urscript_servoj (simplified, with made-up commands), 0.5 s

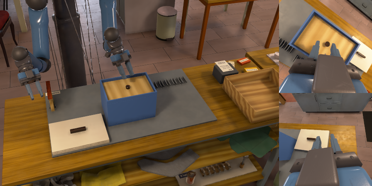R joints 34 15 126 26 -91 -22, 558 -423 262, 82 -2 -58, -1 -100 2, 34. L joints -25 33 104 -20 -107 24, 631 32 252, 56 9 -82, 17 -99 1, 40. Torso joints 646. Base. Camera 1709 -607 1200, -63 42 -65, 54 84 2
right: servoj([0.5999, 0.2613, 2.1996, 0.4595, -1.5876, -0.3762])
right: rq_move(164)
left: servoj([-0.4445, 0.5800, 1.8227, -0.3423, -1.8698, 0.4235])
left: rq_move(148)
set_torso([0.646])
set_base([0.000, 0.000, 0.0000])

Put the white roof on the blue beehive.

right: servoj([0.6253, 0.4106, 2.0235, 0.6821, -1.7578, -0.6080])
left: servoj([-0.4167, 0.2815, 2.2126, -0.3348, -1.9295, 0.3670])
set_base([0.000, 0.000, -0.0001])
